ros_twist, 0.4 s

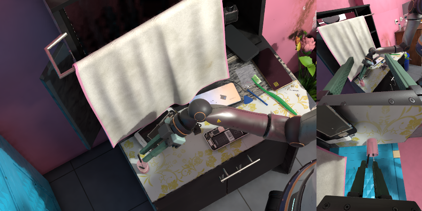R 576 -101 78, 62 54 -56, -59 80 12, 16. L 403 156 350, 5 -100 -7, -97 -3 -24, 80. Camera 221 357 1518, 23 -39 -89, -95 -29 -12

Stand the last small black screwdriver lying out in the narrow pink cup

right_twist: {linear: {x: -0.074, y: -0.065, z: 0.132}, angular: {x: 0.02, y: 0.01, z: 0.00}}
right_gripper: {position: 0.060}
left_twist: {linear: {x: 0.000, y: 0.000, z: 0.000}, angular: {x: 0.00, y: 0.00, z: 0.00}}
left_gripper: {position: 0.080}
